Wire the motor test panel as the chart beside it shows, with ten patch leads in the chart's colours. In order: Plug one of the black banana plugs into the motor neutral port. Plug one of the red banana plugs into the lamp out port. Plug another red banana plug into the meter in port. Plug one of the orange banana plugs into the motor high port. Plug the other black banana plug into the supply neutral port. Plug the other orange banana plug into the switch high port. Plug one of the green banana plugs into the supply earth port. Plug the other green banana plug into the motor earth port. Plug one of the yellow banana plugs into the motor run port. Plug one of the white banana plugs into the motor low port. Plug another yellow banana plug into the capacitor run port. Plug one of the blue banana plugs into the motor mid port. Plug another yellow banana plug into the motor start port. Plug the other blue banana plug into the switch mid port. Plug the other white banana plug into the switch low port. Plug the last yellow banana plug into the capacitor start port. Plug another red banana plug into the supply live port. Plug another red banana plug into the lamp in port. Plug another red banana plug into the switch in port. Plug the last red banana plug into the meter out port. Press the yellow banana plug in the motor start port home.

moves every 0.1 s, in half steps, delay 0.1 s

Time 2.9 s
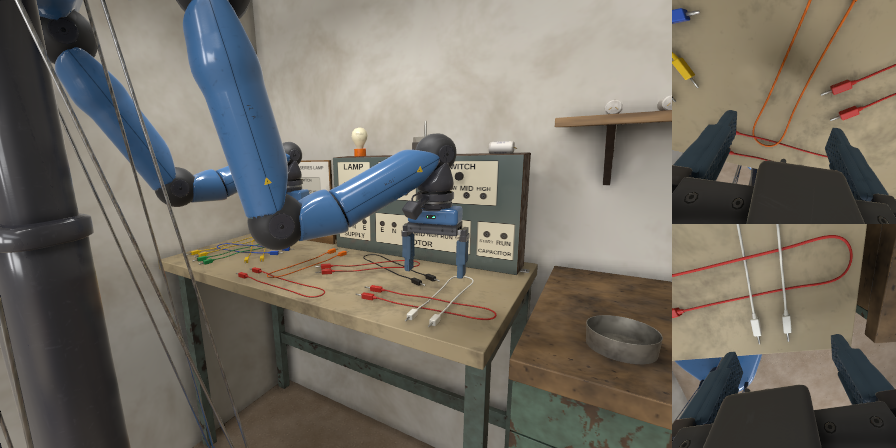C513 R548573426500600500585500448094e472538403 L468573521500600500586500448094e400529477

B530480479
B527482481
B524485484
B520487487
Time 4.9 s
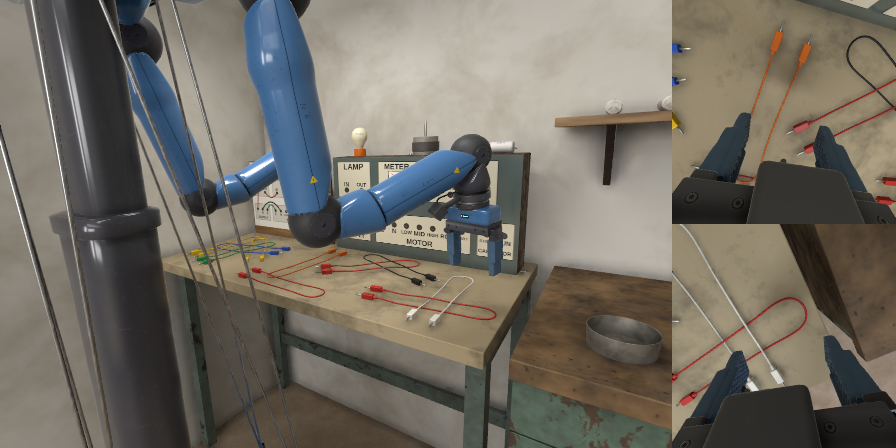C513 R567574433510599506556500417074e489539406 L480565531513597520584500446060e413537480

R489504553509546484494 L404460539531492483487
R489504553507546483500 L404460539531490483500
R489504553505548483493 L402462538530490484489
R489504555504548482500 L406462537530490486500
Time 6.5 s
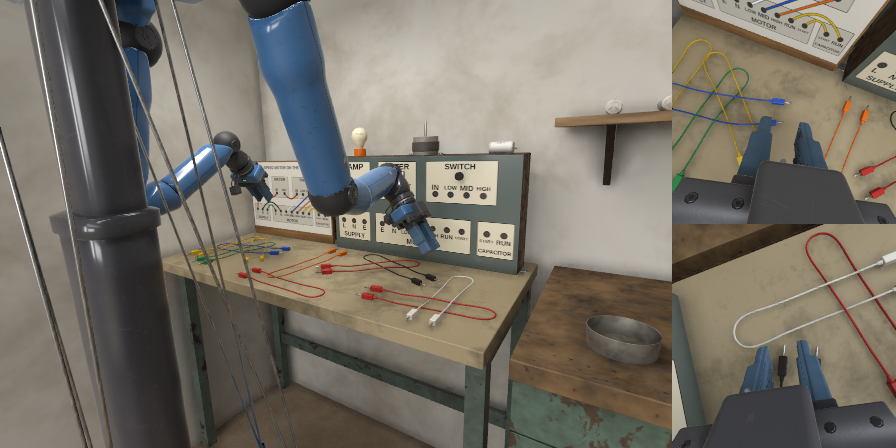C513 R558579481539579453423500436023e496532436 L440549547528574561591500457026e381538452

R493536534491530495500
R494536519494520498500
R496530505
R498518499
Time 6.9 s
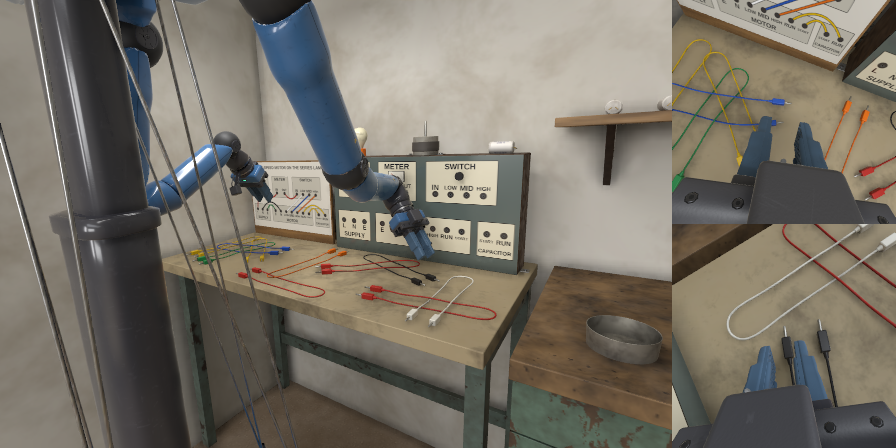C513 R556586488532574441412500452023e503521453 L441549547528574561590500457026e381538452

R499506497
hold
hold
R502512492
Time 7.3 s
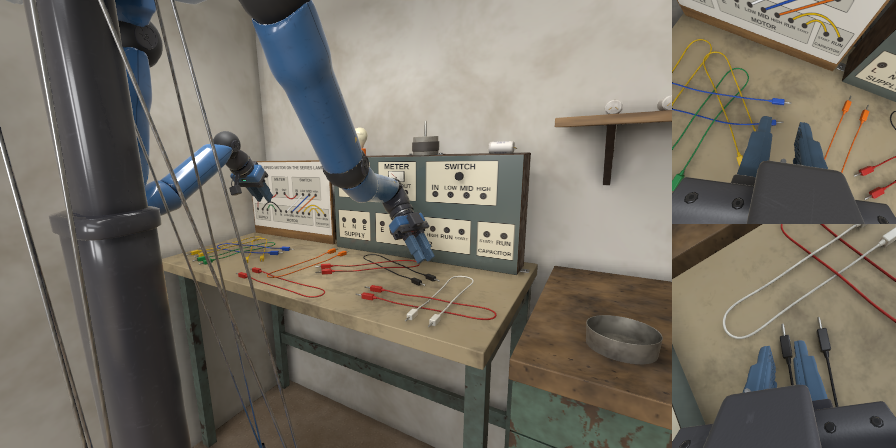C513 R556587488532574441412500452023e504520454 L441549547528574561590500457026e381538452

R506524487
R507534483500498500500
R507538485
R504532489
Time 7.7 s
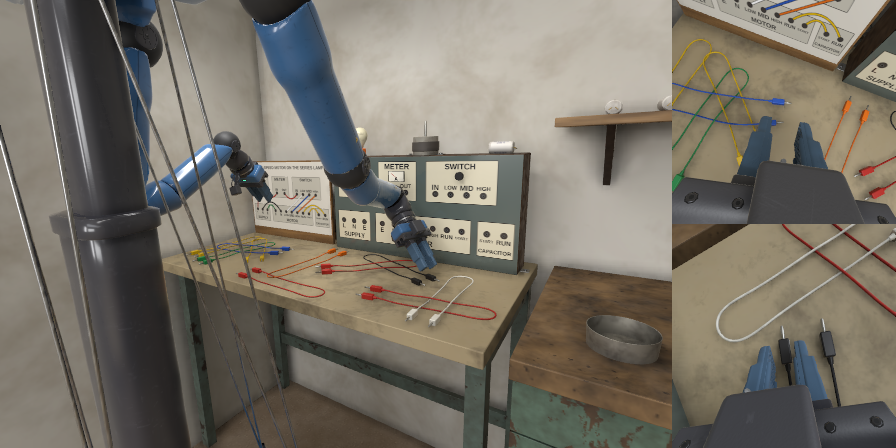C513 R557594485532574441413500451023e504520453 L441549547528574561590500457026e381538452

R503520497503500499477
R502510501
R500502500500500500500
hold
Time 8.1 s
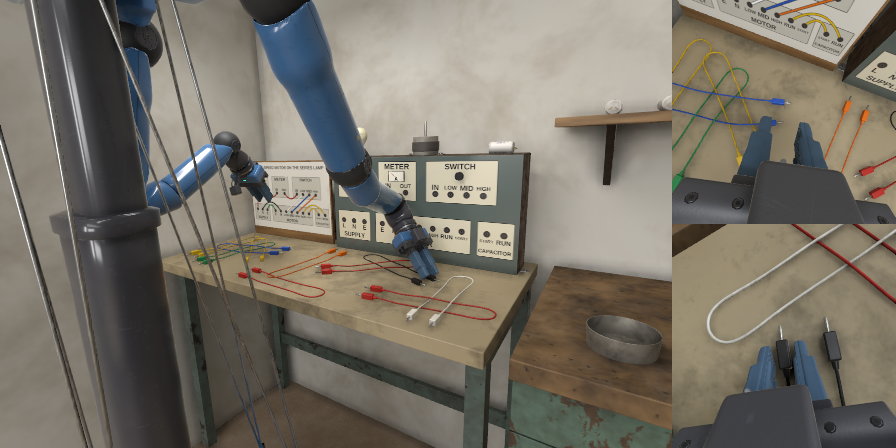C513 R558598484533574442412501452022e505519454 L441549547528574561590500457026e381538452

hold
hold
R500498500
R500488500
R500472500
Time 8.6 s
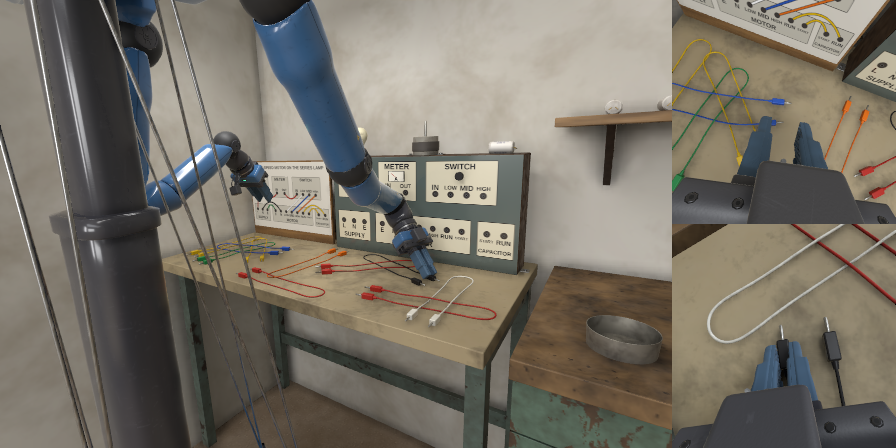C513 R558597484533574442413500451012e506519454 L441549547528574561590500457026e381538452

R497448503500496500500
R492430506500488500500
R485436514498472499500
R476452522498458499500
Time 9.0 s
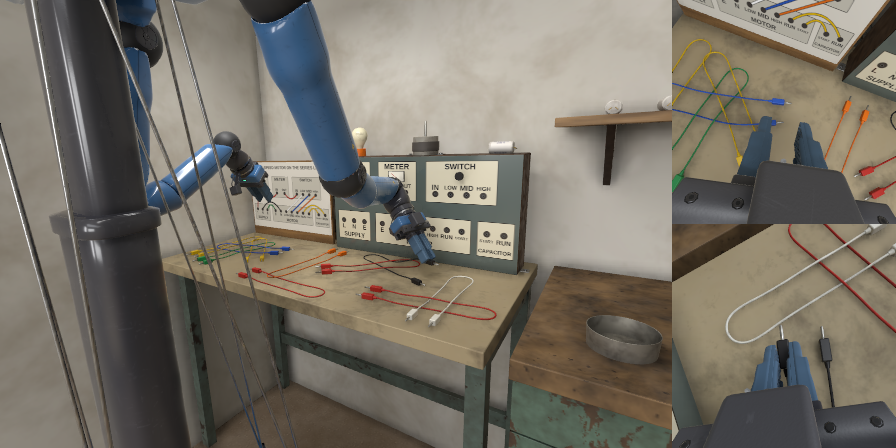C513 R557585485537575445416501445012e502524448 L441549547528574561590500457026e381538452

R473468527498450499500
R472480529498448499500
R471486531500450500500
R473486531500450500500
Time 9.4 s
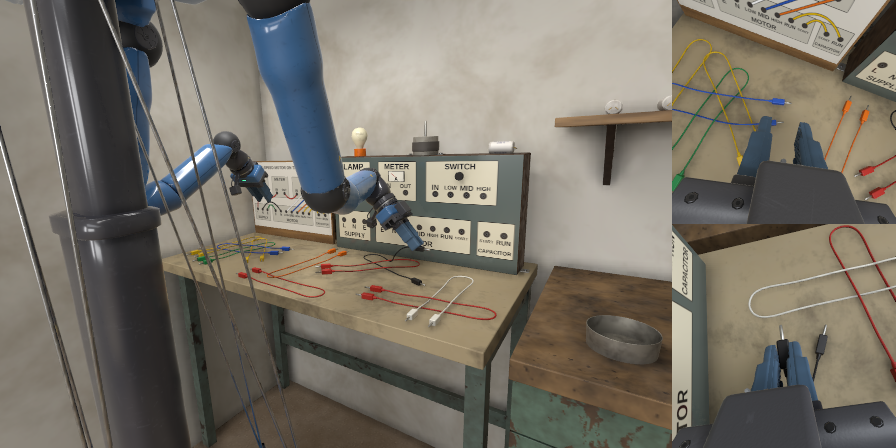C513 R551579491555575462443500418012e493531440 L440549547528574561590500457026e381538452

R474486529500448500500
R474486529500448500500
R472486529501450498500
R472486529501450498500
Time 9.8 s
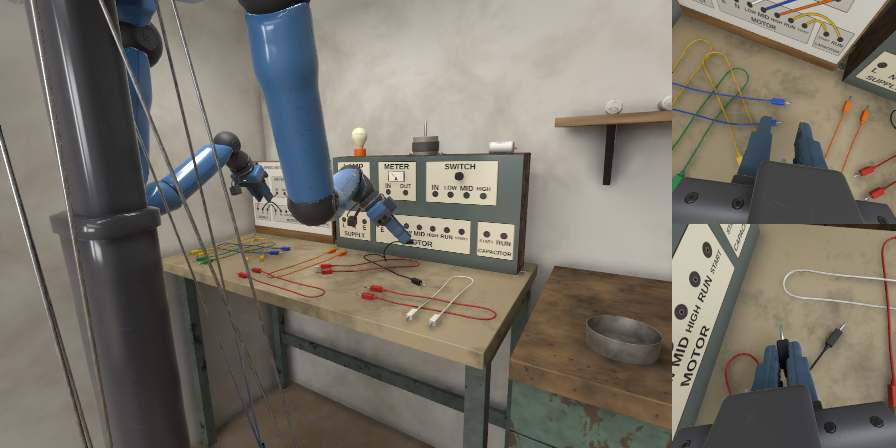C513 R545575498565575486479500402012e487535430 L441549547528574561590500457026e381538452

R474484529500450500500
R474484529499450502500
R474486529500450500500
R472486529500450500500
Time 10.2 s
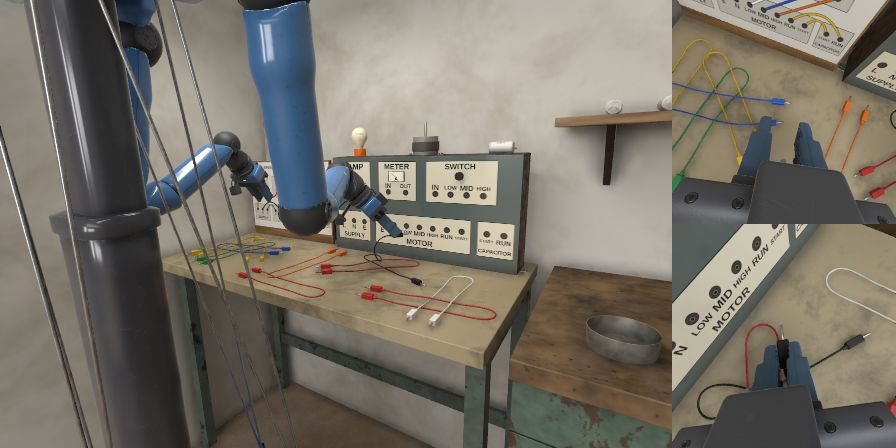C513 R538572505566575512518500402012e483538421 L441549547528574561590500457026e381538452

R472486529502450501500
R474486529502450501500
R473486531500448500500
R475488534500450500500
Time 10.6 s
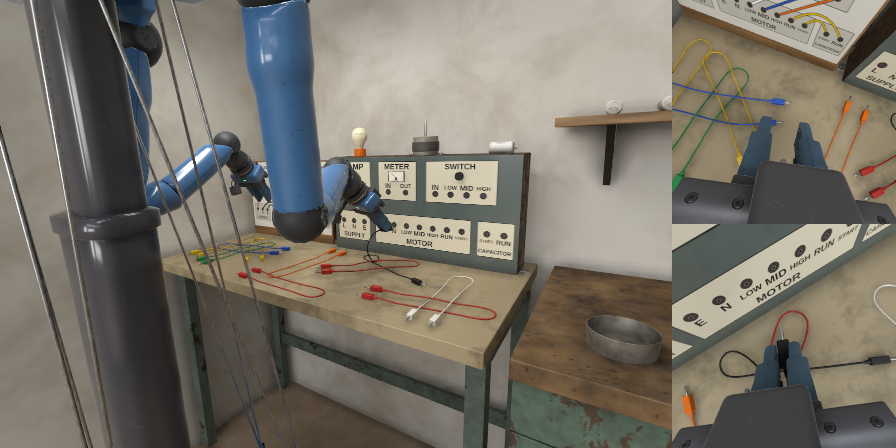C513 R532569512556575536554500416012e482539414 L441549547528574561590500457026e381538452

R486496544500452500500
R498506552500456500500
R515516553500474500500
R527524548500492500500
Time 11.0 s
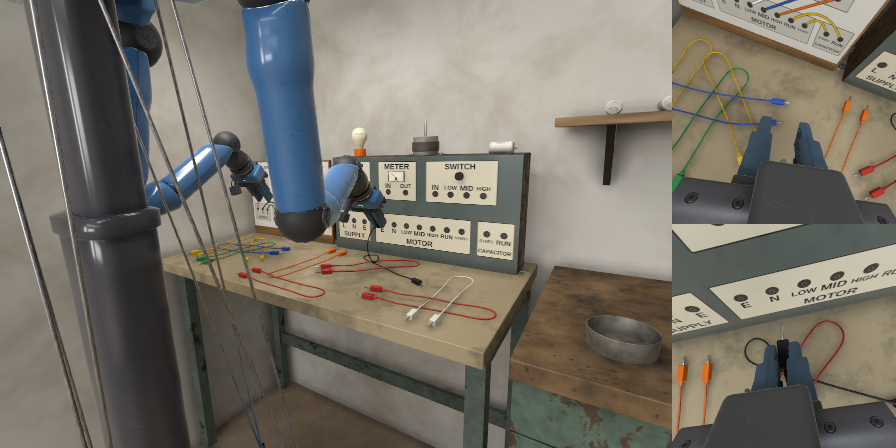C513 R530569522541574553579500439012e482539414 L440549547528574561590500457026e381538452

R525520535500498500500
R515512519
R506504508
hold
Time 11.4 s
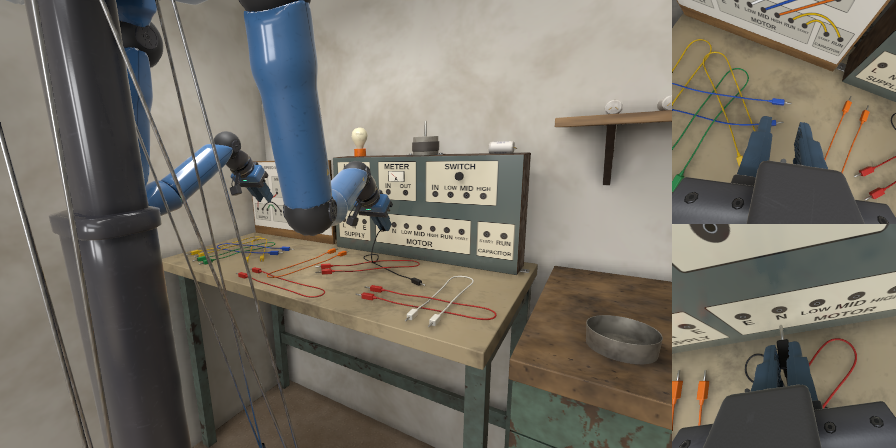C513 R535573529540575554580500441012e485538422 L441549547528574561590500457026e381538452

hold
hold
hold
hold
R508500509
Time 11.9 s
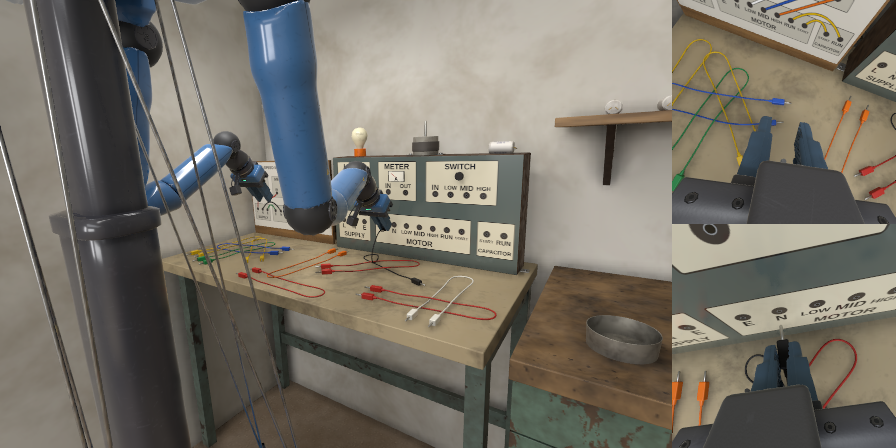C513 R535573529540575554580500441012e486538422 L441549547528574561590500457026e381538452

R515500518
R517500518
R515500518
R513500519
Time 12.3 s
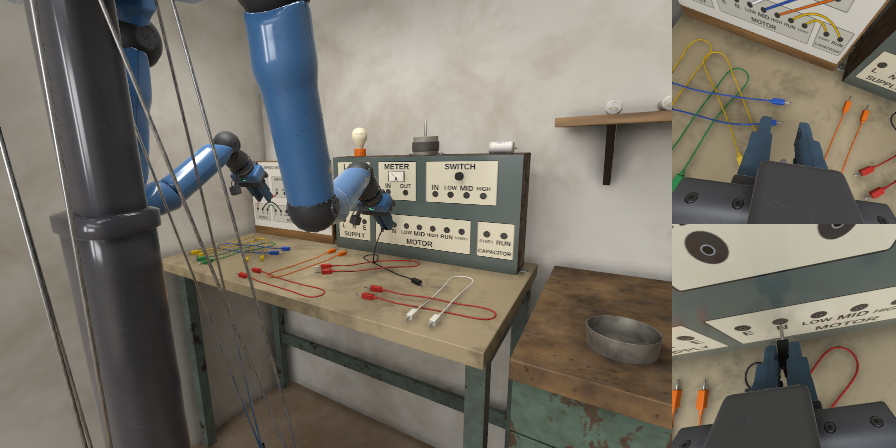C513 R538573532540575554580500440012e487536426 L441549547528574561590500457026e381538452

R518498523
R520500523
R518500523
R519500525
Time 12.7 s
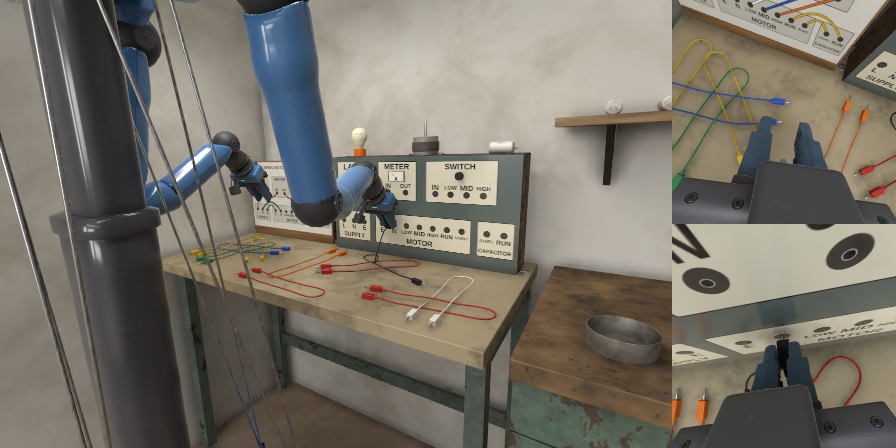C513 R540573535539575553580500441012e489535429 L440549546528574561590500457026e381538452

R521500528
hold
R518500523
R509500511
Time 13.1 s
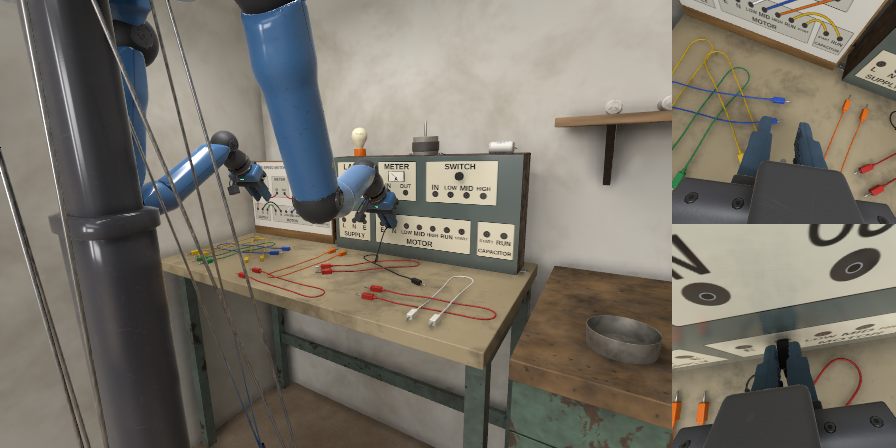C513 R540573536539576552580500440012e490534432 L440549545529574561590500457026e381538451

R502500501
R501500498
R500500500
hold
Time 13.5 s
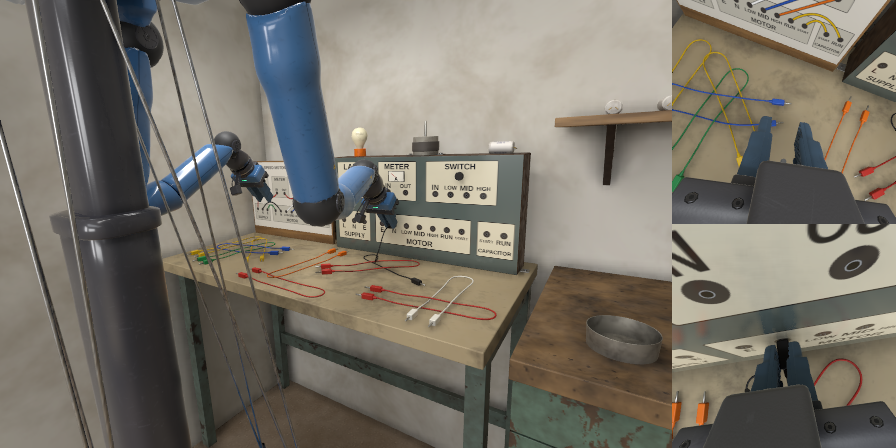C513 R540573536539575553580500440012e489535430 L441549547528574561591500457026e381538452

hold
R500500500502500501515
hold
hold
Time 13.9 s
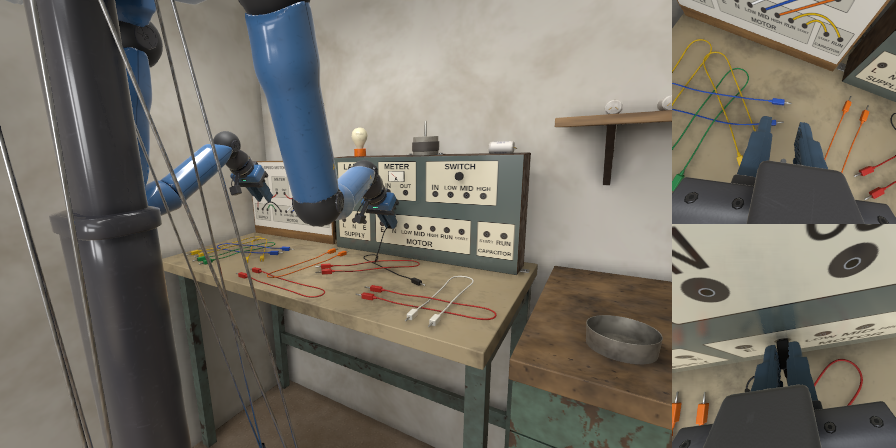C513 R540573536539575554580501440012e489535429 L441549547528574561590500457026e381538452

hold
hold
hold
hold
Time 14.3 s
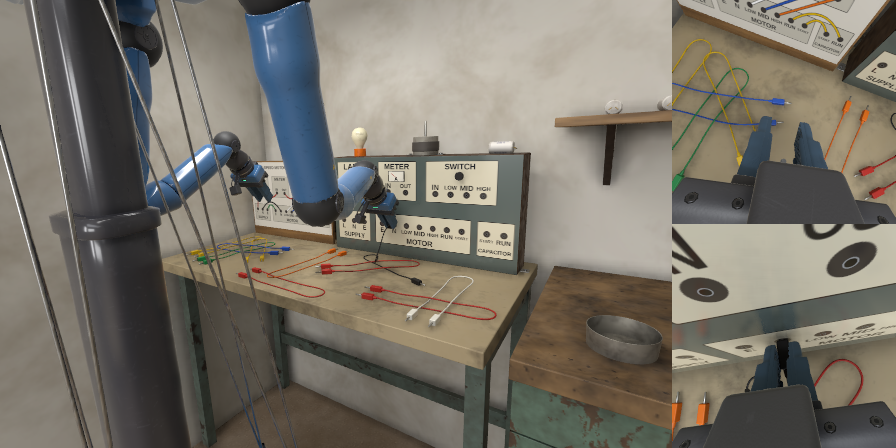C513 R540573535539575554580501440019e489535429 L441549547528574561590500457026e381538452

R500498500
hold
R495490494
R488480484
R476468469
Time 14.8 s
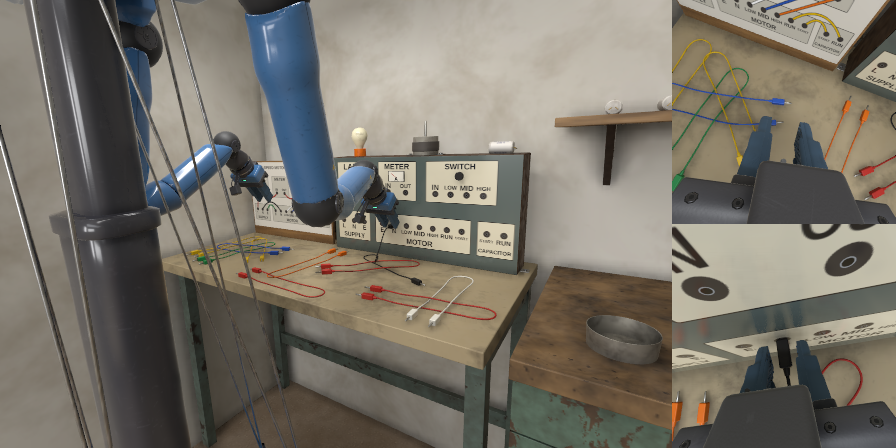C513 R540572535539575554580501440027e489536429 L441549547528574561590500457026e381538452

R466456456
R451458442498490499500
R442470438498478499500
R447488456500464500500
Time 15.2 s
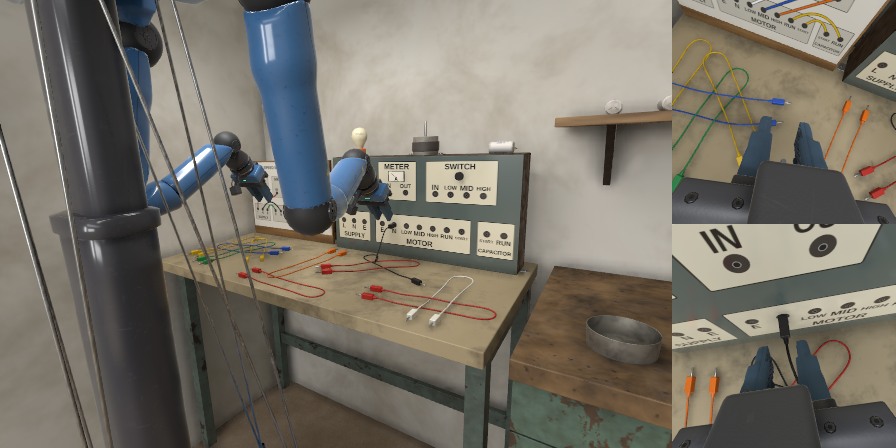C513 R532564525538575555582500443027e485538420 L441549547528574561590500457026e381538452

R457506478499454502500
R463514490497450501500
R468516496497448501500
R469516499497448501500
